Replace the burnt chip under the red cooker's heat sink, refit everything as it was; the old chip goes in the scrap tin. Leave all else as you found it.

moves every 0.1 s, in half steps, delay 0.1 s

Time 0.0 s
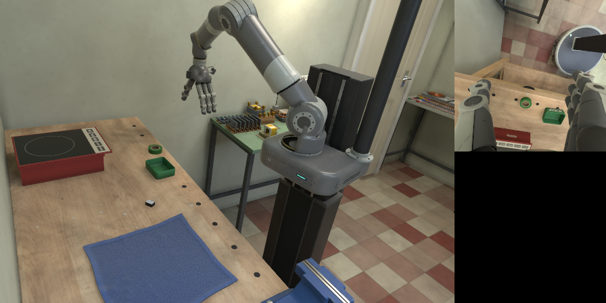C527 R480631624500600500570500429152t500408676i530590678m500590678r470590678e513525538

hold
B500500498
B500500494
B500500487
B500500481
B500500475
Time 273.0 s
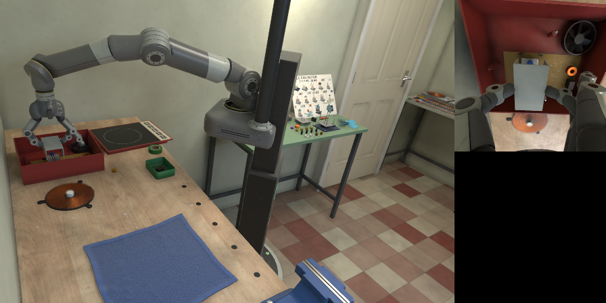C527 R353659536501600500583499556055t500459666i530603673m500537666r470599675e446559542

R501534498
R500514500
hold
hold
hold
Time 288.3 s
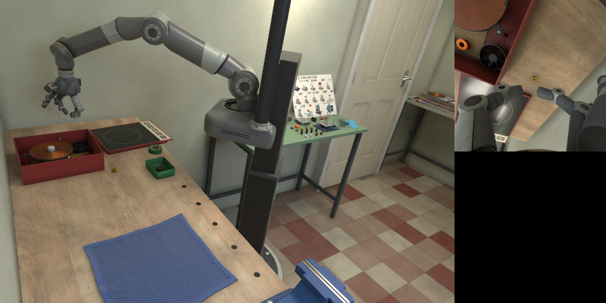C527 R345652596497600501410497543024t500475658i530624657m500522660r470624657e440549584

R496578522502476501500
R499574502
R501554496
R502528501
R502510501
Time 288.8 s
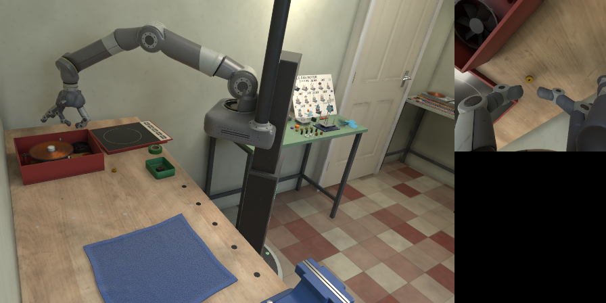C527 R345670602497600501402497519024t500475658i530624657m500522660r470624657e436559590

hold
hold
R498502499
R498520499
R498538499
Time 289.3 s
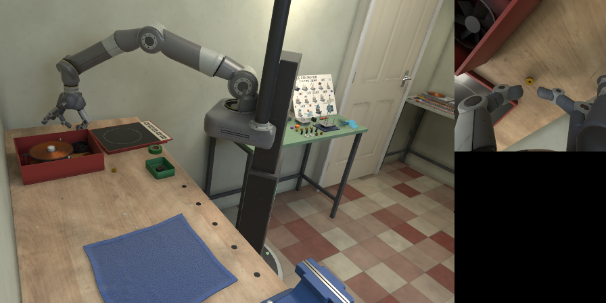C527 R345671602496600501402496519024t500475658i530624657m500522660r470624657e436559590

R498540499
R498528499
R500514500
hold
hold
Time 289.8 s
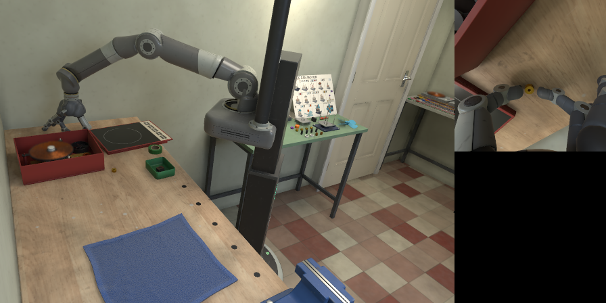C527 R344679602497600501402496520024t500475658i530624657m500522660r470624657e434565590

hold
Rt500507500m500495500
hold
Rm500495500
Rt500504500m500495500
Rt500503500m500495500
Rt500503500m500495500
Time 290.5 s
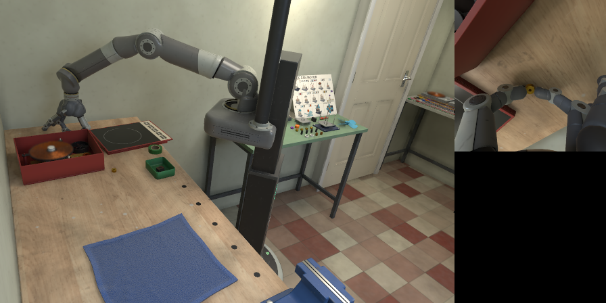C527 R344679602496600501402496520012t500482658i530624657m500517660r470624657e434565590

Rt500500499m500498499
Rt500502497i500498502m500494496r500496504
Rt500504496i500495505m500491494r500493506
Rt500505496i500492506r500493506
Rt500507496i500492506m500490495r500492506
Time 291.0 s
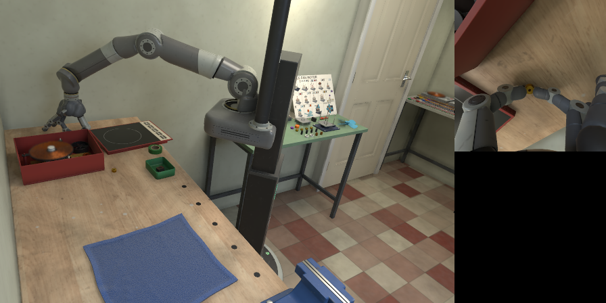C527 R344679602496600501402496520011t500481658i530622659m500515660r470620661e434565590

Ri500492506r500492506
Ri500492505r500492506
Ri500492505r500492505
Ri500492505r500492505
R500492500i500492505r500492505
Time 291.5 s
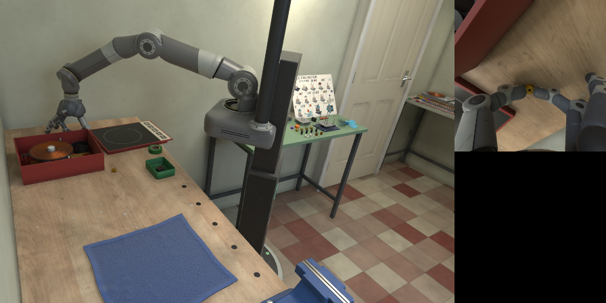C527 R344679602496600501402496520011t500481658i530609668m500515660r470608669e434565590

R500480500i500493504r500492505
R500460500i500492504
R500442500i500493504
R501424498
R502412494501502498500i500496502
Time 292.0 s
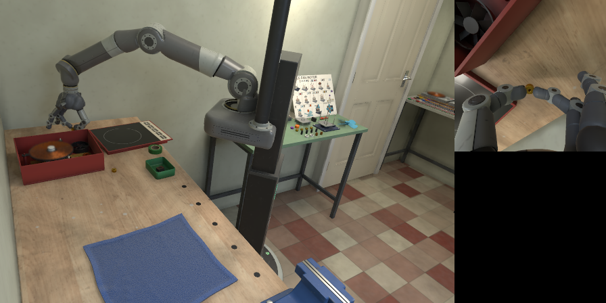C527 R344669602496600501402496520011t500481658i530598674m500515660r470600675e435560590

R503414475501504498500
R503432446500506500500
R505458421500510500500
R508484407501512498500
R508498403501512498500
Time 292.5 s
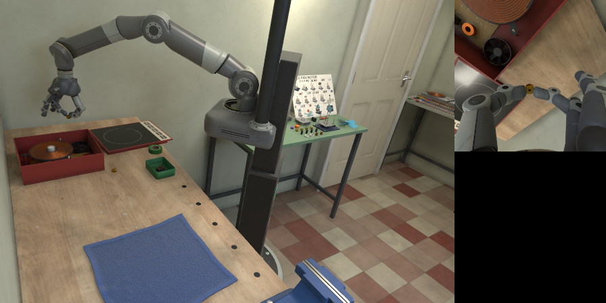C527 R345651589496600501404496526011t500481658i530595676m500515660r470599675e440548584

R506500402500510500500
R507510411498510499500
R506528426498510499500
R503542452500506500500
R502542477
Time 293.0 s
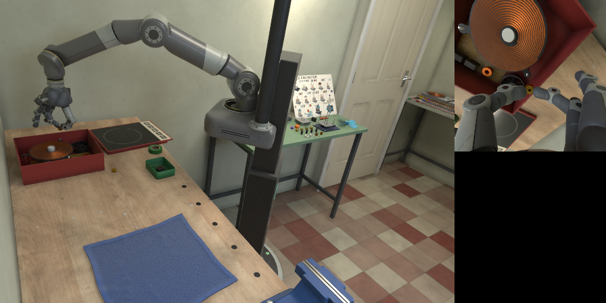C527 R347656565497600501406497535011t500481658i530595676m500515660r470599675e441549571

R502528494
hold
hold
hold
R500500500
hold
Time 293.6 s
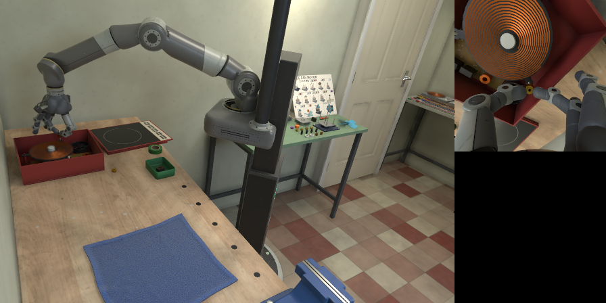C527 R347661563497600501407497536011t500481658i530595676m500515660r470599675e440552569

R500502500499500497500
R501504498
R501508498499500497500
R501510498
R500514500
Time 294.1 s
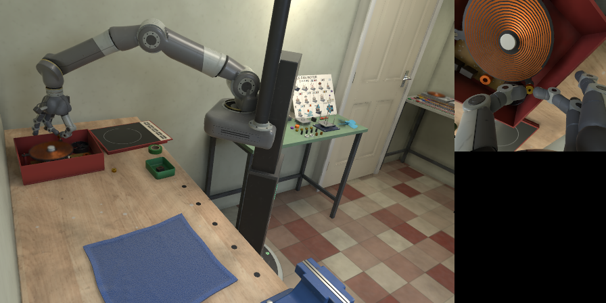C527 R347662563499600501407499536011t500481658i530595676m500515660r470599675e439554569

R500512500
hold
hold
R500500500500518500500
R499500502500540500500
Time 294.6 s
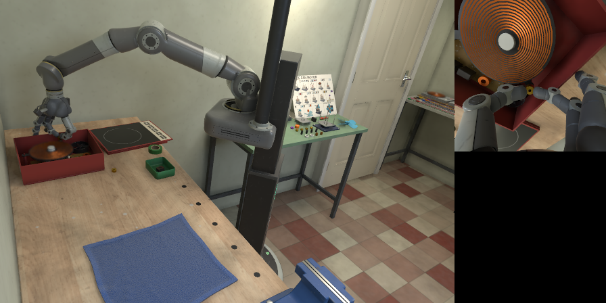C527 R347664563499600501407499537010t500482658i530595676m500515660r470599675e439555569

R499500502500560500500e504506478
R500500500500574500500
R502500501500582500500
R502500501500584500500
R502500501500580500500
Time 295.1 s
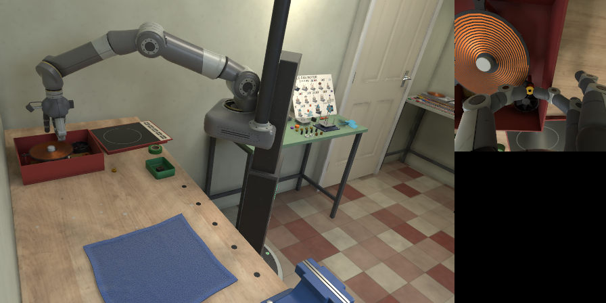C527 R347664563499600501450499586010t500482658i530595676m500515660r470599675e439557564

R502500501500572500500
R502500501500556500500
R502500501500538500500
R500500500500518500500
hold
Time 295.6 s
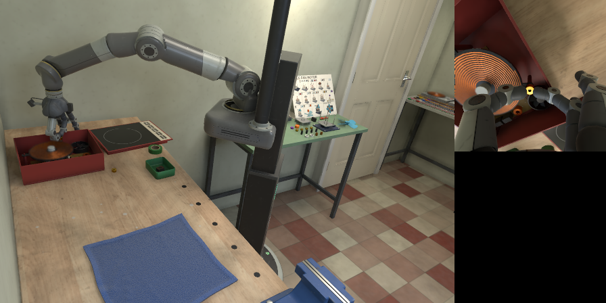C527 R347664564500600501501499600010t500482658i530595676m500515660r470599675e439559561

hold
Rt500504498m500492496
Rt500501499m500497499
Rt500499500m500501500
Rt500498500m500502500
Rt500496500m500504500
Rt500495500m500505500
R502500501t500494500i500514493m500506500r500512492
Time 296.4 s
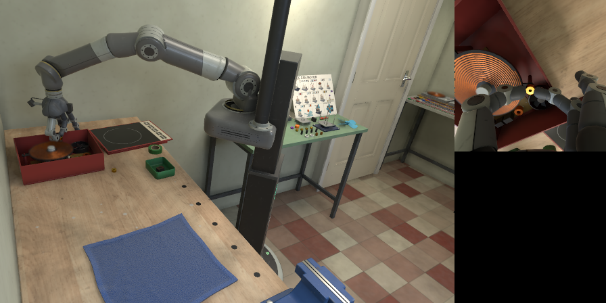C527 R347664563500600501501499600015t500479658i530595676m500518660r470599675e439559560

Rt500496500i500517491r500518488
Ri500521488m500503500r500519487
R500500500i500517488r500515489
Ri500512490r500509493
Rr500505495
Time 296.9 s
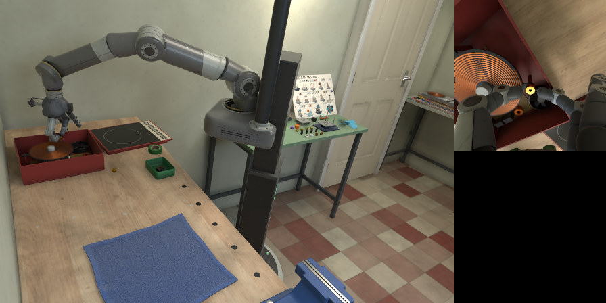C527 R347664563500600501501499600024t500475658i530619662m500523660r470621661e439559560

Ri500505496
Rr500502498
hold
R500496500t500496500i500505496m500504500
R500478500t500488501m500512501
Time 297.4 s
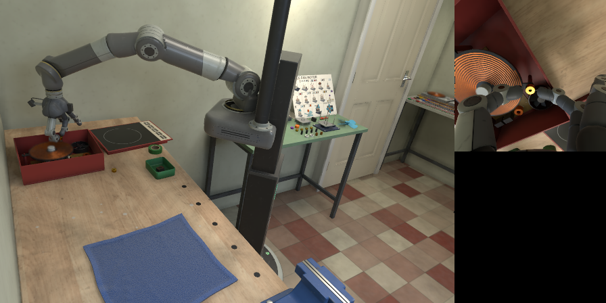C527 R347664563500600501501499600025t500475658i530622659m500523660r470625656e439559560

R500460500500492500500i500502498m500512501
R502466501500460500500
R502484501500428500500t500496501
R500494500500410500500t500498501
R499496502500404500500
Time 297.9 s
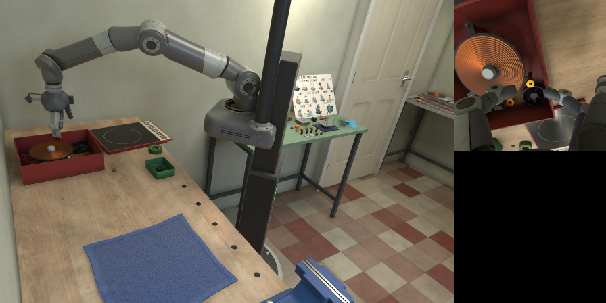C527 R347657563499600501463499593049t500463659i530625657m500535661r470625656e441554562

R502498501499402497500
R500496500499402497500
R500498500500402500500
R500498500500402500500
R500498500500402500500
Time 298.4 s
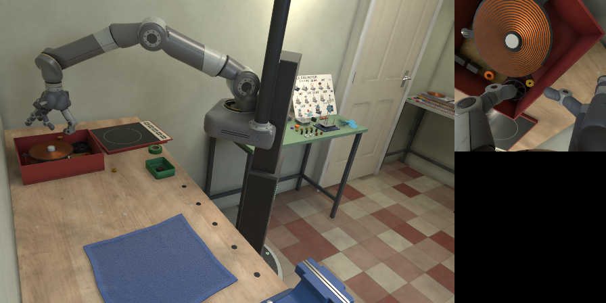C527 R348657563500600500403500524050t500462659i530625657m500535661r470625656e440552569

R500500500500400500500
R502500501500402500500
R502498501501402498500
R500500500501402498500
R499502502500402500500
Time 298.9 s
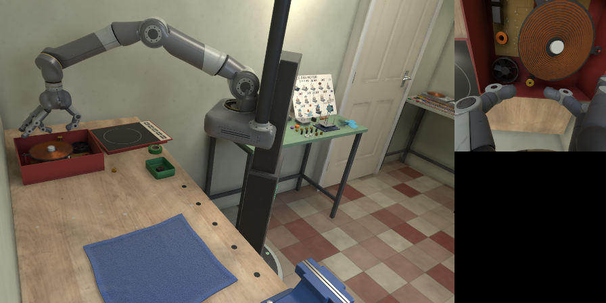C527 R348656563500600500425500434050t500462659i530625657m500535661r470625656e439551575

R500500500500402500500
R500498500500402500500
R500500500500402500500
R499502502500402500500
R500500500500402500500
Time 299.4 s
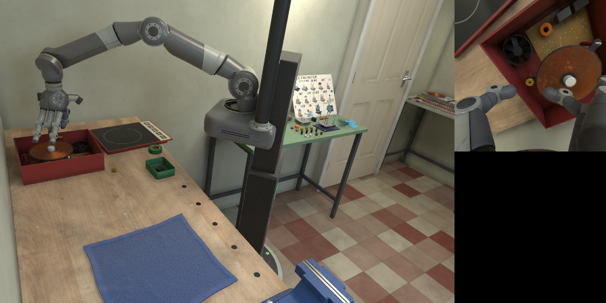C527 R348657563500600500510500401050t500462659i530625657m500535661r470625656e438552581

R500498500500402500500
R500498500500406500500
R500500500501414498500
R500500500501434498500
R500502500500456500500
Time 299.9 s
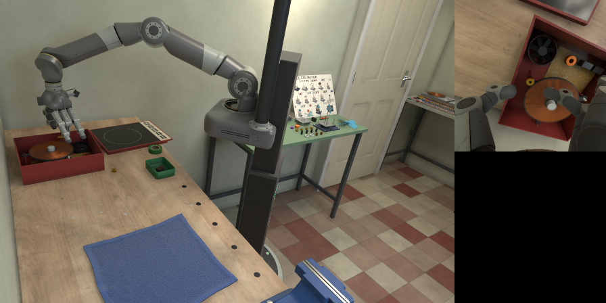C527 R348656563500600500580500440050t500462659i530625657m500535661r470625656e438554586

R502500501500476500500
hold
hold
hold
Rt500514504i500502498m500492504r500501499
R500500500t500517504
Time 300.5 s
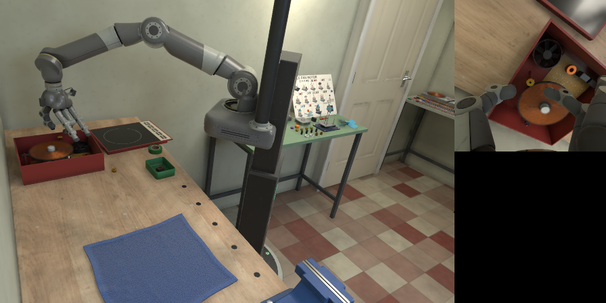C527 R348656563500600500591500458050t500462659i530625657m500535661r470625656e437554587

Rt500517504m500492504
Rt500518501m500492503
Rm500492503
Rt500508501m500492503
Rm500492503
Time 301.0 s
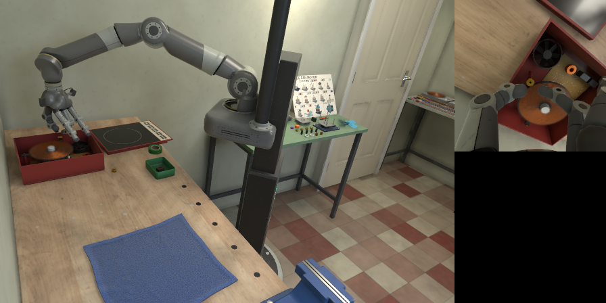C527 R348656563500600500591500458017t500484664i530626655m500524667r470626656e437554587

Rm500492502
Rt500500501m500493502
Rt500499502m500497503
Rt500499502m500500503
Rt500498503m500503504
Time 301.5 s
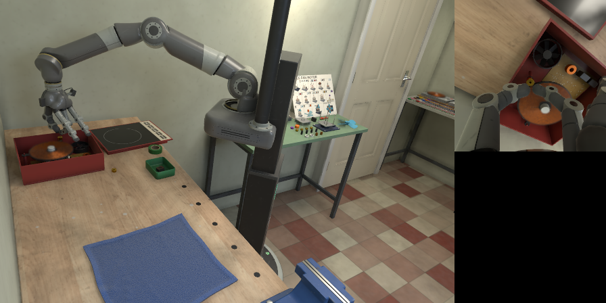C527 R348656563500600500591500458004t500487666i530626655m500515671r470626656e437554587

Rt500496504m500504504
Rt500495505m500504504
Rt500494505m500503503
Rt500494504
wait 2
R500504500500488500500t500499501
R502508501499474502500
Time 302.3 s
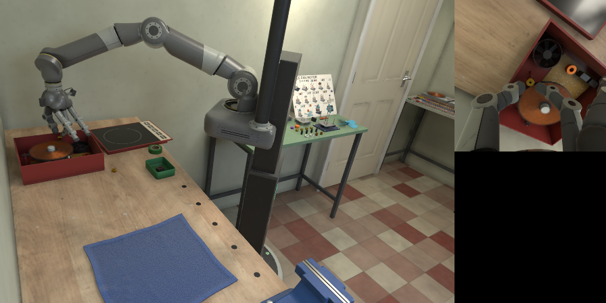C527 R348656563500600500591500458020t500478675i530626655m500520678r470626656e437554587

R502510501497472501500
R501506503500476500500
R501508503500476500500e495510513
R500510500500478500500e493520536
R499514502500486500500e493524536
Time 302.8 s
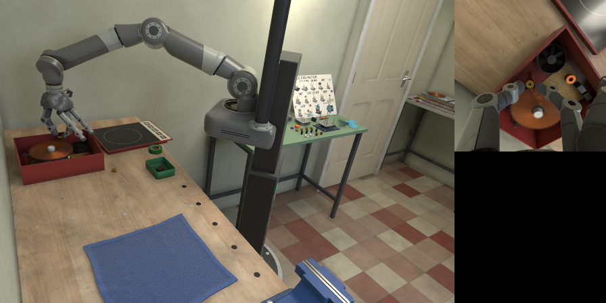C527 R348659563500600500598500481020t500477676i530627655m500520678r470626656e437555589

R499514502500494500500e495518519
R501510498
hold
hold
Rt500502500m500498500
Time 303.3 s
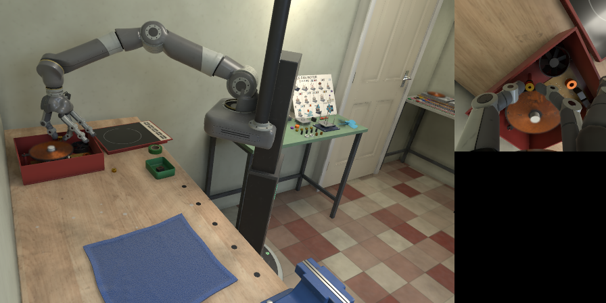C527 R348662563500600500599500488020t500477676i530627655m500520678r470626656e436559594

Rt500512497m500491497
hold
Rt500512497m500491497
Rt500513496m500491497
hold
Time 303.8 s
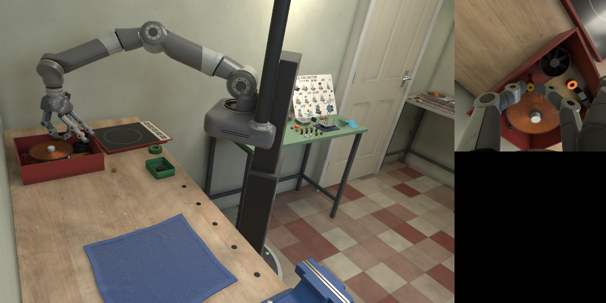C527 R348662563500600500599500488013t500481676i530627655m500518677r470626656e436559594

hold
Rm500490496
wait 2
R504502499500526500500
R504504499500554500500
R504504499498576499500e502490484
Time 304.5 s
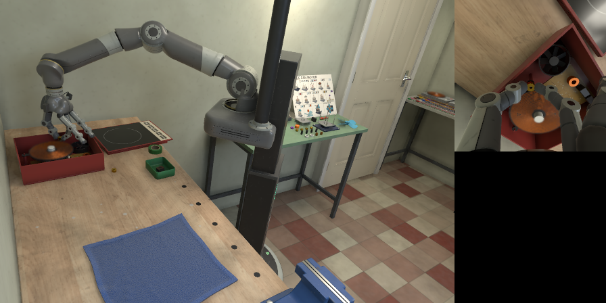C527 R347662564500600500598500480012t500482676i530627655m500518678r470626656e436559594

R504504499498590499500e505482463
R504504499500600500500e507478447
R503502497501604498500
R503502497500604500500
R503504499500604500500
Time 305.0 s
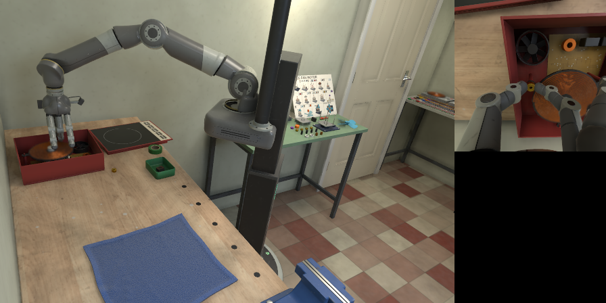C527 R348662564500600500540500409012t500482676i530627655m500518677r470626656e437555585

R501504498500604500500m500492498
R501504498500604500500m500491497
R501504498500602500500
R501504498500604500500
R499504497500604500500
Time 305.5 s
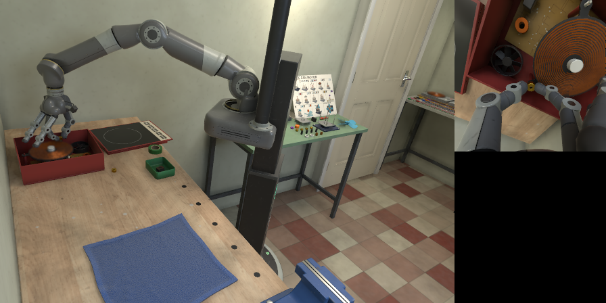C527 R348662564499600500445500416012t500483676i530627655m500518677r470626656e438554579

R499502497500602500500
R499502497500602500500
R499502497500604500500
R498502499500604500500m500491497
R498502499500606500500
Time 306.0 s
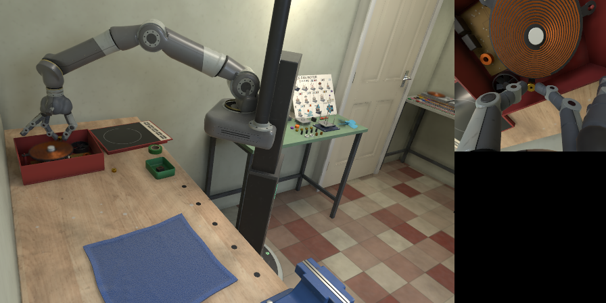C527 R348662563500600501400500500013t500483676i530627655m500519677r470626656e438554573

R497502501500608500500
R497502501500608500500
R498502499500608500500
R494506498500608500500t500506498
R496508501500610500500
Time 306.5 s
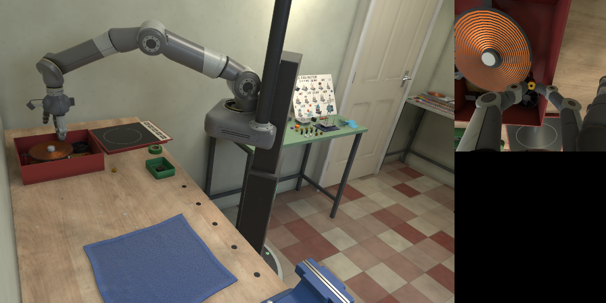C527 R348661563501600500449500586012t500484675i530627655m500519678r470626656e439555566

R497506503502610501500
R497508503502608501500
R497508503502608501500m500491497
R498508506502610501500
R498508506503610499500
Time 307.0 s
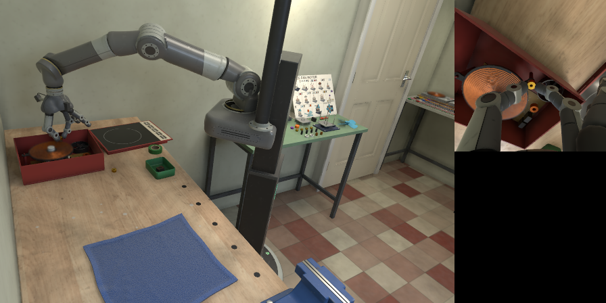C527 R348661563500600499549501587012t500484675i530627655m500519678r470626656e440557560

R498506506503608499500
R500508506501608498500
R502508507500608500500
R502504505503610499500e505522468
R504504506503604499500
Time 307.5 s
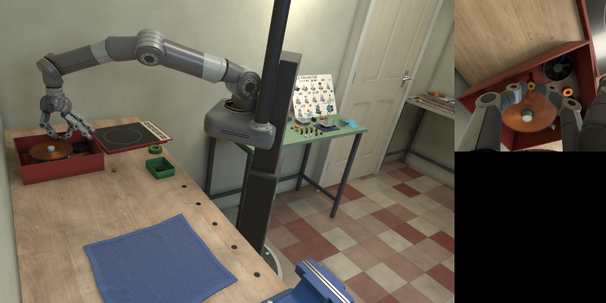C527 R347661563499600499600501502013t500483676i530627655m500519677r470626656e441561553

R502506505501584498500
R505506504500558500500e501520481
R505504504500530500500
hold
hold
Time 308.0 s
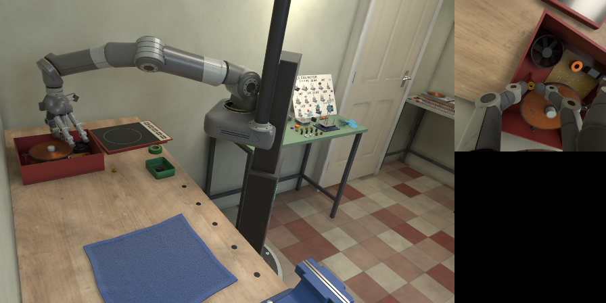C527 R347661563499600499585501447013t500482676i530627655m500518677r470626656e442566547

Rt500499499m500502500
R506506502501500498500t500492500m500504500
Rt500493499m500505499
Rt500493499m500505500
R500500500t500497500m500505501
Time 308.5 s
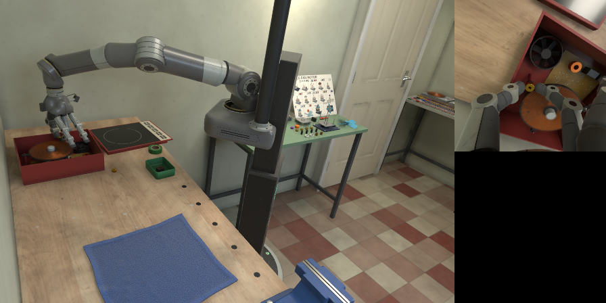C527 R348662563500600500585500447020t500477675i530627655m500520676r470626656e442566547

Rt500499501
Rt500502502m500501502
Rt500504502m500498501
Rt500505502m500496501
Rt500503501
Rt500501499
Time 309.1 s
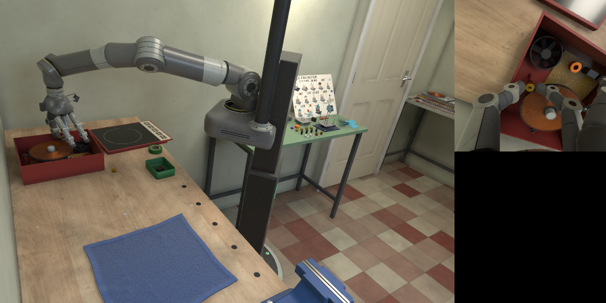C527 R348662563500600500585500447019t500478676i530627655m500520677r470626656e442566547

Rt500500498m500501500
R500500500500496500500t500497498m500503500
R500494500500474500500t500496498m500504499
R500488500500448500500t500497498
R501492503500422500500t500499500m500502500
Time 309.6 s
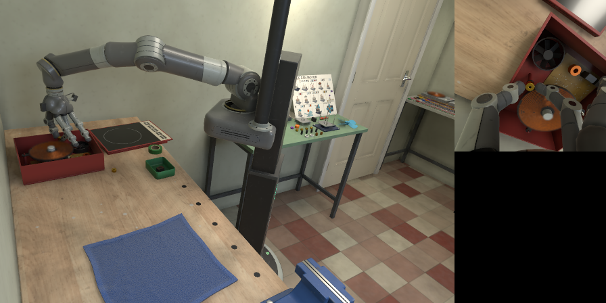C527 R348662563500600500589500455020t500477675i530627655m500520677r470626656e442566548

R499496502500402500500t500501501m500500501
R500498500500394500500m500499501
R500498500500392500500
R501500498500392500500
R500500500500394500500
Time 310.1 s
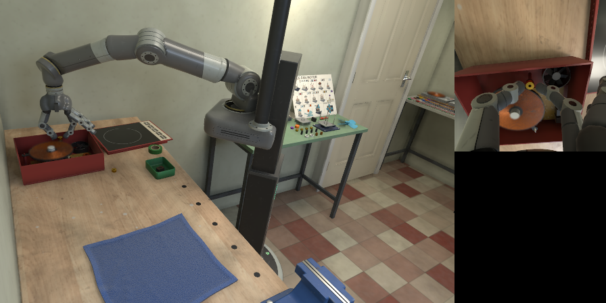C527 R348661563500600500585500552021t500477676i530627655m500521678r470626656e441560554

R500498500500394500500
R500498500500392500500
R502500501500392500500
R500500500500392500500
R499500502501394498500e494496521
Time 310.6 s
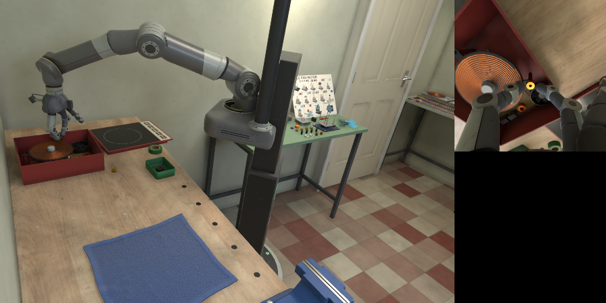C527 R348661563500600500497500600020t500477676i530627655m500521678r470626655e440556560

R500498500498394499500
R502500501498394499500
R502498501500392500500
R500498500500392500500
R500500500500394500500
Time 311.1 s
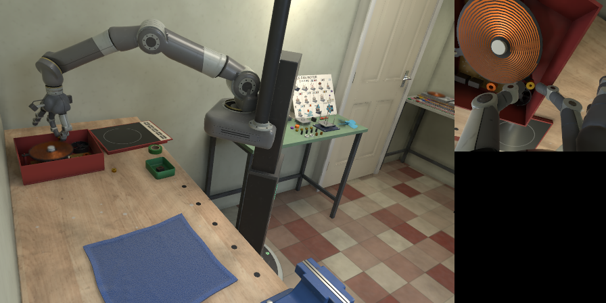C527 R348660563500600500412500548020t500477676i530627655m500521678r470626655e439554567

R500500500500394500500
R502498501500394500500
R502498501500394500500
R500500500500396500500
R499500502500398500500
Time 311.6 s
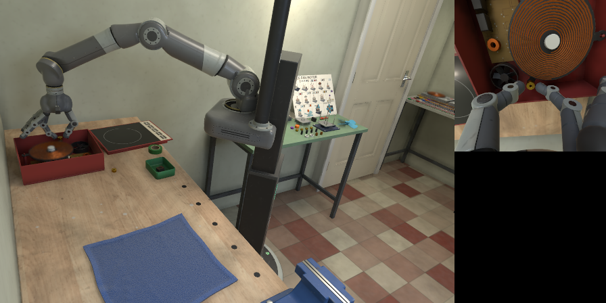C527 R348660563499600500414500450020t500477676i530627655m500521678r470626655e439553574

R499500502500398500500
R500498500500398500500
R500500500500398500500
R500500500500398500500
R500500500500398500500
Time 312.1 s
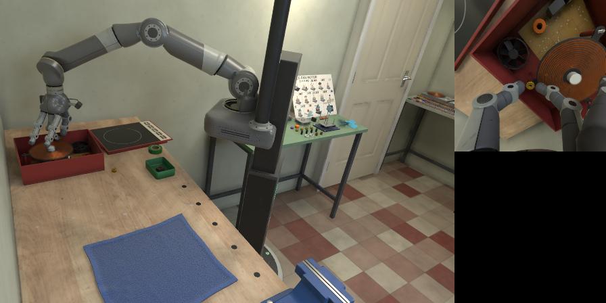C527 R348660563499600500495500400020t500477676i530627655m500521678r470626655e438553581

R502500501500398500500
R500500500500398500500
R500500500500398500500e495512530
R503500499500396500500e492522552
R499502502500406500500e492530557
